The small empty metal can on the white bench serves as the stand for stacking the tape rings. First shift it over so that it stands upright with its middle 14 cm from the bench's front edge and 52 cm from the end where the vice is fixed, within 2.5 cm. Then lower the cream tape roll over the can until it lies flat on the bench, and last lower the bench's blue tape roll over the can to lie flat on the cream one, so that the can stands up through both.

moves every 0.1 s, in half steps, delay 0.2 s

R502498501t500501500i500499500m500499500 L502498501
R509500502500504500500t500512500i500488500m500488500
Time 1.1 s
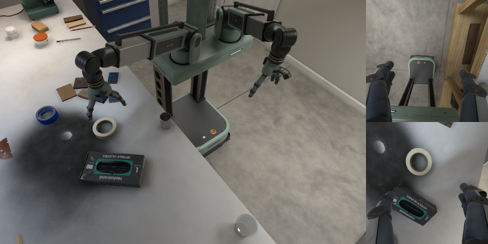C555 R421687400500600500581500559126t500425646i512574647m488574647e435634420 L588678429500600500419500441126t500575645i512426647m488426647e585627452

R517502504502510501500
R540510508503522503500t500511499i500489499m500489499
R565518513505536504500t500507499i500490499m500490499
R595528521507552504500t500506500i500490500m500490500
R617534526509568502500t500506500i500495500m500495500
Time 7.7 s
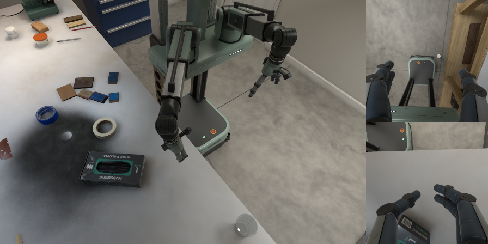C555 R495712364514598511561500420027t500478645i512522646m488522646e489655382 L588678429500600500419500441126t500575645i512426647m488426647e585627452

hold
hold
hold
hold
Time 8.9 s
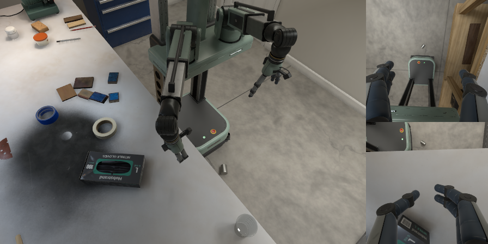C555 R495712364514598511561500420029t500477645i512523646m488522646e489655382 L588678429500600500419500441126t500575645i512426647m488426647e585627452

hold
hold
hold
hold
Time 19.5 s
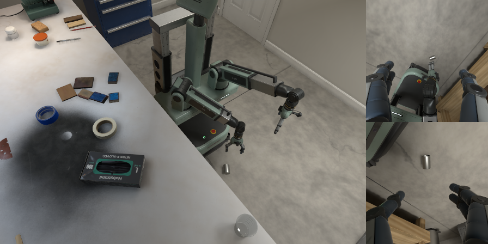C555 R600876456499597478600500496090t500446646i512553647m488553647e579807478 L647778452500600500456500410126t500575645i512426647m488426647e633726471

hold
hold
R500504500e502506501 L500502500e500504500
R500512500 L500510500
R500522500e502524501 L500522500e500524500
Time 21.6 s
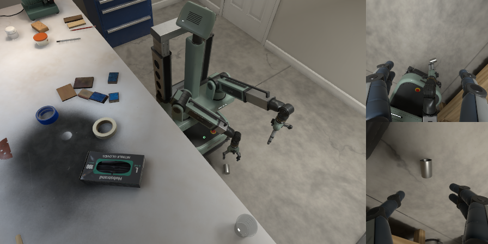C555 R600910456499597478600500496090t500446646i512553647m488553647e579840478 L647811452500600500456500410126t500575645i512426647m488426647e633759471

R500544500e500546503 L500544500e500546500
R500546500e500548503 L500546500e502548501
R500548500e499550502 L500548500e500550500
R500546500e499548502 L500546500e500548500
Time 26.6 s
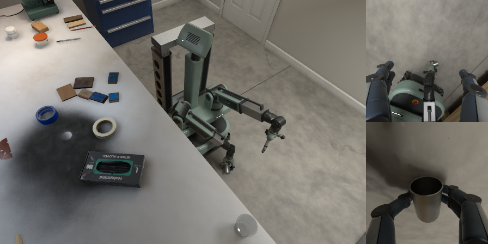C555 R600955455499597476600500496045t500468645i512530646m488531647e580883478 L647838452500600500456500410126t500575645i512426647m488426647e634787471

R500468500e502468501 L500468500e500470500
R500460500e502462501 L500460500e500460500
R500452500e500454503 L500452500e500454500
R500444500e500448503 L500446500e500446500
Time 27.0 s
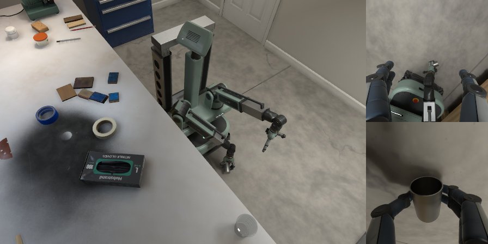C555 R600950455499597476600500496045t500468645i512530646m488531647e580878478 L647833452500600500456500410126t500575645i512426647m488426647e634782471

R500436500e502440501 L499438502e500440500
R500438500e502442501 L499438502e500440500
R500446500e502448501 L500446500e502446501
R500448500e502450501 L500448500e500448500
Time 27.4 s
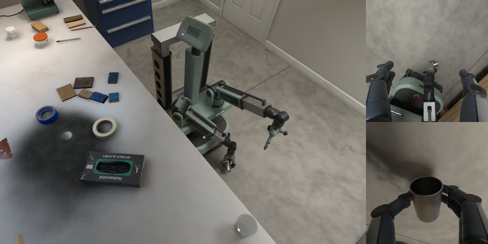C555 R600941455499597476600500496045t500468645i512530646m488531647e580869478 L647824453500600500456500410126t500575645i512426647m488426647e634773471

R500450500e502452501 L498452499e501452498
R500448500e502450501 L498450499e500450500
R500450500e502452501 L498450499e501450498
R500448500e502450501 L500448500e500448500
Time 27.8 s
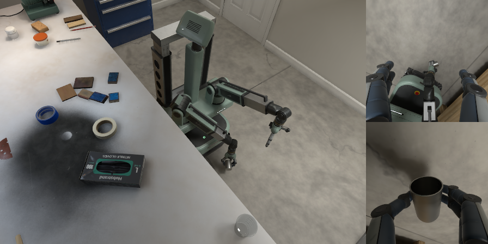C555 R600933455499597476600500496045t500468645i512530646m488531647e580861478 L647816452500600500456500410126t500575645i512426647m488426647e633765471

R500448500e502450501 L500448500e502448501
R500448500e502450501 L500450500e502450501
R500448500e502450501 L500450500e502450501
R500448500e502450501 L500448500e500448500
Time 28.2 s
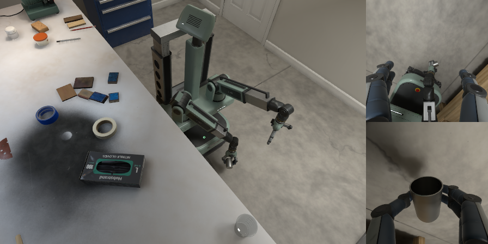C555 R600924455499597476600500496045t500468645i512530646m488531647e580852478 L647808452500600500456500410126t500575645i512426647m488426647e633756471

R500448500e503450500 L500448500e501448498
R500452500e503452500 L500450500e500450500
R500452500e503452500 L500452500e500452500
R500450500e502452501 L500450500e500450500
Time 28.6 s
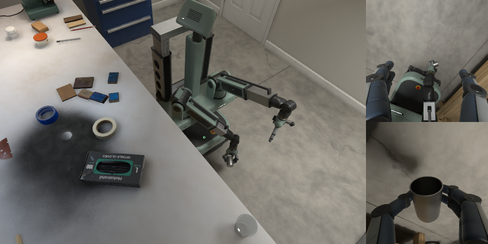C555 R600916455499597476600500496045t500468645i512530646m488531647e580844478 L647799452500600500456500410126t500575645i512426647m488426647e634748471

R500450500e502452501 L500452500e500452500
R500452500e502454501 L500454500e500454500
R500456500e503456500 L500456500e500456500
R500452500e502454501 L500452500e500452500
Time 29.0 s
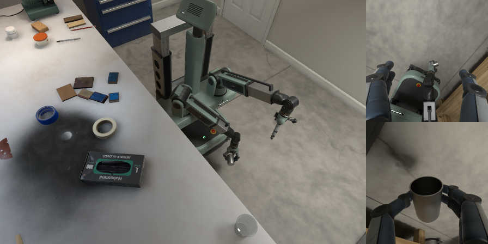C555 R600908455499597476600500496045t500468645i512530646m488531647e580837478 L647792452500600500456500410126t500575645i512426647m488426647e634740471

R500454500e503454500 L500452500e500452500
R500450500e502452501 L498450499e500450500
R500452500e502454501 L498454499e500454500
R500454500e502456501 L498454499e500454500
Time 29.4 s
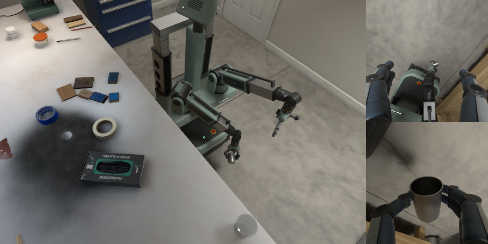C555 R600901455499597476600500496045t500468645i512530646m488531647e580829478 L647784453500600500456500410126t500575645i512426647m488426647e634733471

R500456500e502458501 L500456500e500456500
R500458500e503458500 L500456500e500456500
R500454500e500456500 L500454500e500454500
R500452500e503452500 L500452500e500452500
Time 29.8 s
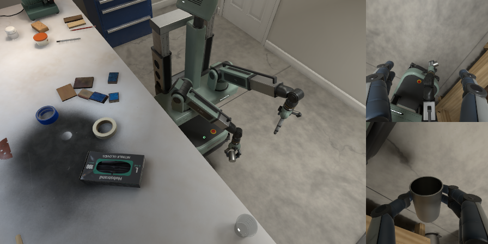C555 R600894455499597476600500496045t500468645i512530646m488531647e580822478 L647777452500600500456500410126t500575645i512426647m488426647e633726471

R500450500e502450501 L500450500e502452501
R500450500e502452501 L500452500e502452501
R500452500e502454501 L500454500e500454500
R500454500e502454501 L500454500e500456500
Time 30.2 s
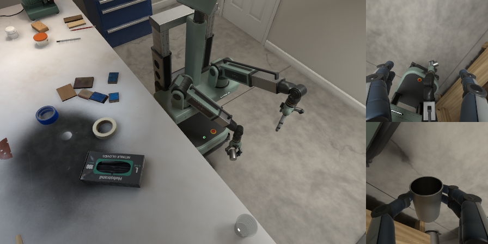C555 R600886455499597476600500496045t500468645i512530646m488531647e580814478 L647769452500600500456500410126t500575645i512426647m488426647e634718471

R500454500e503454500 L500454500e500454500
R500450500e502452501 L500452500e500452500
R498452499e502452501 L500452500e500452500
R500446500e502448501 L500446500e500446500
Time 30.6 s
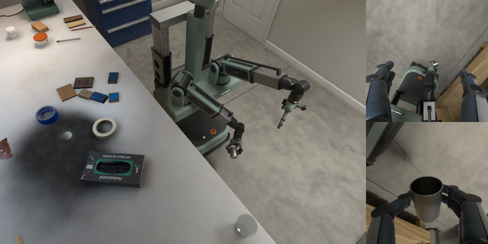C555 R600879455499597476600500496045t500468645i512530646m488531647e580807478 L647762452500600500456500410126t500575645i512426647m488426647e634710471

R500446500e502448501 L498446499e500446500
R500446500e500448500 L498446499e500448500
R500452500e502454501 L498454499e500454500
R500454500e502456501 L500456500e500456500
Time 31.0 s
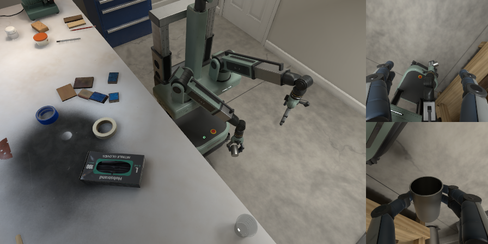C555 R600870455499597476600500496045t500468645i512530646m488531647e580798478 L647753452500600500456500410126t500575645i512426647m488426647e634702471

R500456500e503458500 L500458500e500456500
R500458500e503458500 L500458500e502458501
R500458500e501458498 L500458500e500458500
R498458499e503458500 L500458500e500456500
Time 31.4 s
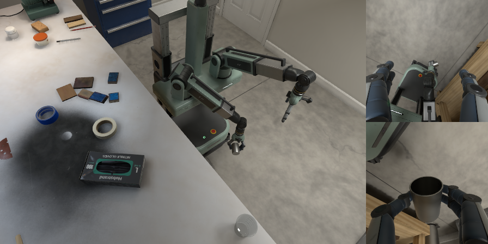C555 R600863455499597476600500496045t500468645i512530646m488531647e580791478 L647746452500600500456500410126t500575645i512426647m488426647e634695471

R498460499e503460500 L500460500e500458500
R500468500e503466500 L500466500e500466500
R500476500 L500474500
R500484500e502484501 Le499484502
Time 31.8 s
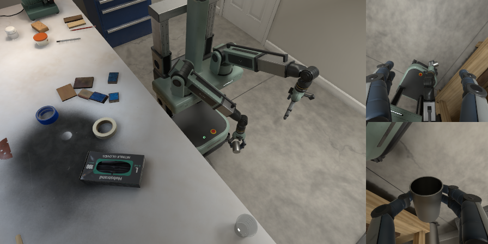C555 R600857455499597476600500496045t500468645i512530646m488531647e580785478 L647740452500600500456500410126t500575645i512426647m488426647e634689471

hold
hold
hold
hold
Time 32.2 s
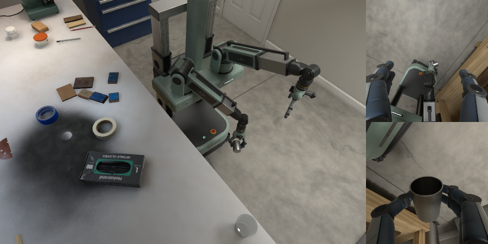C555 R600855455499597476600500496045t500468645i512530646m488531647e580783478 L647739452500600500456500410126t500575645i512426647m488426647e634687471

R500494500e502496501 L498494499e500494500
R500486500e502488501 L500486500e500486500
R500474500e502476501 L500474500e500474500
R500460500e502462501 L500460500e500460500
R500446500e502448501 L500446500e500448500
R500438500e499442502 L498438499e500440500
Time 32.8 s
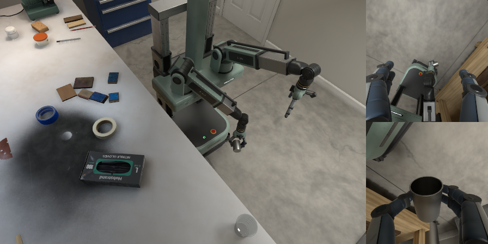C555 R600853455499597476600500496045t500468645i512530646m488531647e580780478 L647736452500600500456500410126t500575645i512426647m488426647e634684471

R500438500e502440501 L498438499e500440500
R500444500e501444498 L500444500e500446500
R500450500e502450501 L500450500e499450502
R500448500e502450501 L500450500e500450500
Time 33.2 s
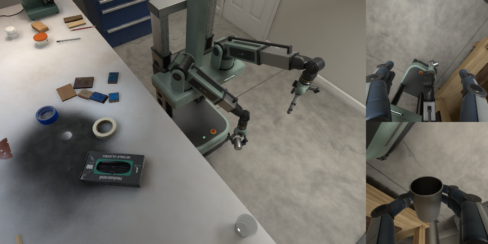C555 R600843455499597476600500496045t500468645i512530646m488531647e580770478 L647727452500600500456500410126t500575645i512426647m488426647e634674471

R500448500e502450501 L500450500e500450500
R500448500e502450501 L500450500e500450500
R500450500e502452501 L500450500e500450500
R500452500e502452501 L500450500e500452500
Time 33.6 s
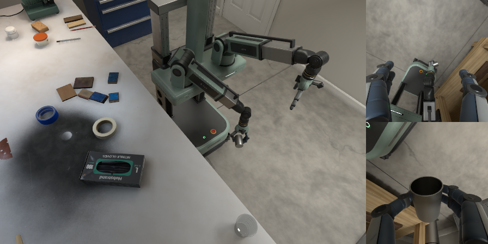C555 R600835455499597476600500496045t500468645i512530646m488531647e580762478 L647719452500600500456500410126t500575645i512426647m488426647e634666471

R500452500e502452501 L498452499e499452502
R500450500e502450501 L498450499e499450502
R498448499e502448501 L498448499e500450500
R498450499e501450498 L500450500e500450500
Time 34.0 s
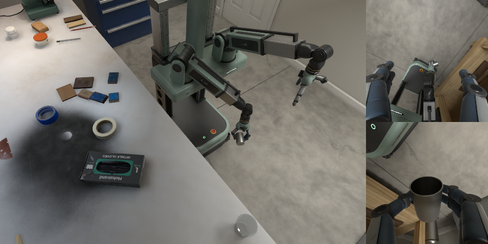C555 R600827455499597476600500496045t500468645i512530646m488531647e580754478 L647711452500600500456500410126t500575645i512426647m488426647e634658471

R498448499e502450501 L500450500e500450500
R500454500e502454501 L500454500e500454500
R500448500e502450501 L500450500e500450500
R500450500e502450501 L500450500e500450503
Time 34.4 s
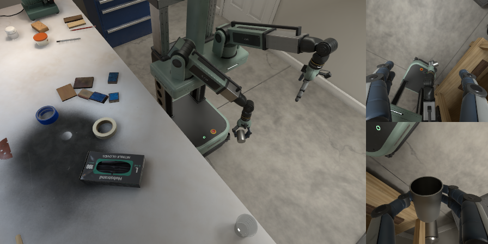C555 R600819455499597476600500496045t500468645i512530646m488531647e580746478 L647703452500600500456500410126t500575645i512426647m488426647e634650471

R500454500e502454501 L499454502e500454503
R500466500e503464500 L499466502e500464503
R500480500 L500480500
hold
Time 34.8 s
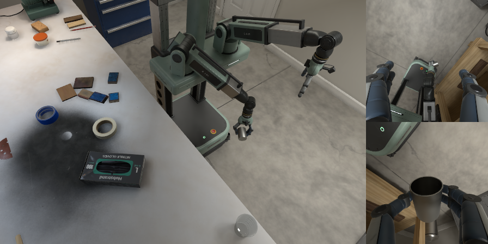C555 R600812455499597476600500496045t500468645i512530646m488531647e580739478 L647695452500600500456500410126t500575645i512426647m488426647e634643471

hold
hold
R498488499502502501500
R500480494503506500500
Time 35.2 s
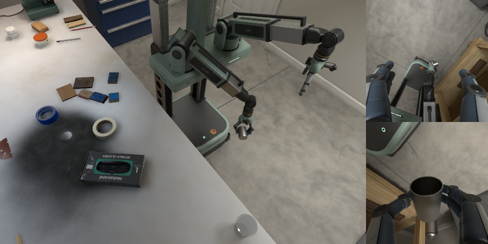C555 R600810455499597476600500496045t500468645i512530646m488531647e580738478 L647694452500600500456500410126t500575645i512426647m488426647e634642471

R498464487507512501500
R497446479511520499500
R496426471515528497500
R494414464518534497500
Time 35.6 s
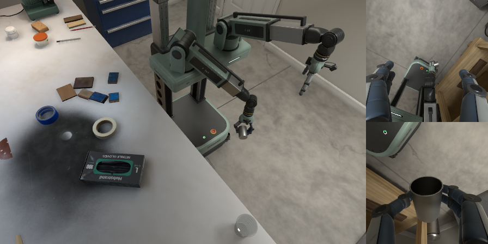C555 R599806454498598479599500490045t500468645i512530646m488531647e580734475 L647693452500600500456500410126t500575645i512426647m488426647e634642471

R491406458522536495500
R489402454524538494500t500513497i500491499m500488497
R488402453523540491500
R486404451523542491500
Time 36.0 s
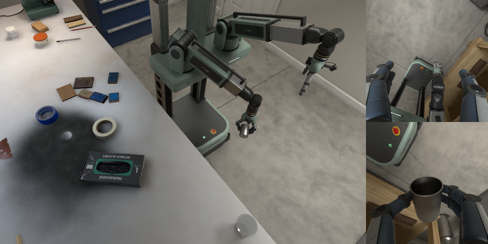C555 R598791447498600491596500470045t500468645i512530646m488531647e579721464 L647693452500600500456500410126t500575645i512426647m488426647e634642471

R485406450523542488500
R483408449523542488500
R479410448522540487500
R477414447520540486500
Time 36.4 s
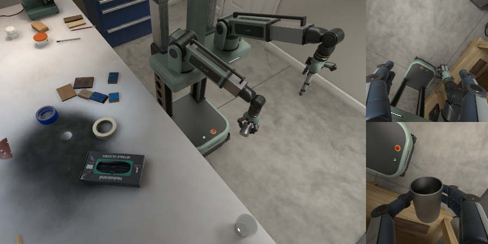C555 R596776440503600505586500448045t500468645i512530647m488531646e575709452 L647693452500600500456500410126t500575645i512426647m488426647e634642471

R474416447520540483500
R473418445520542483500
R470420446518542481500
R468422444517542480500
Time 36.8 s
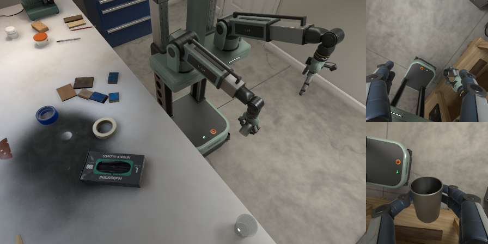C555 R592762431515598514571500430045t500468645i512530647m488531646e566699440 L647693452500600500456500410126t500575645i512426647m488426647e634642471

R466424445515542479500
R463428445514542478500
R461430444514540478500
R460430445512540476500
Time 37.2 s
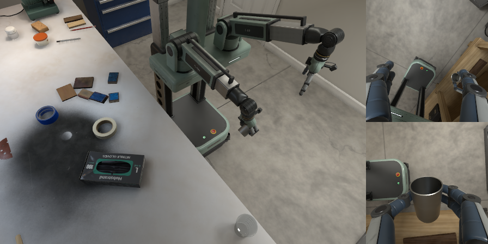C555 R587750422530594518552500415045t500468645i512530647m488531646e555691432 L647693452500600500456500410126t500575645i512426647m488426647e634642471

R457432443511542475500
R454434443509542474500
R451438443506542474500
R450440442506540474500
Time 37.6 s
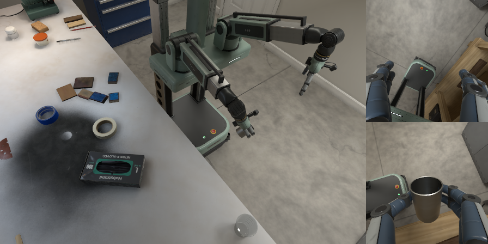C555 R581739413547587515531500405045t500468645i512530647m488531646e541685426 L647693452500600500456500410126t500575645i512426647m488426647e634642471

R447442442504542474500
R444444439502542473500
R441446440501542474500
R438450440499540473500
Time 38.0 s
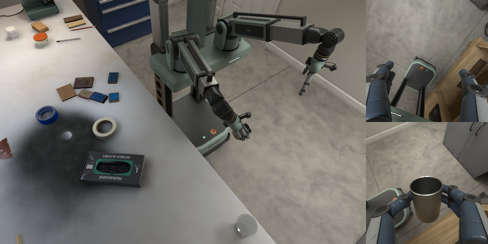C555 R573729403562579504507500400045t500468645i512530647m488531646e528682424 L647693452500600500456500410126t500575645i512426647m488426647e634642471

R437452439498540475500
R434454439496540473500
R430456438495542475500
R428460436494542474500
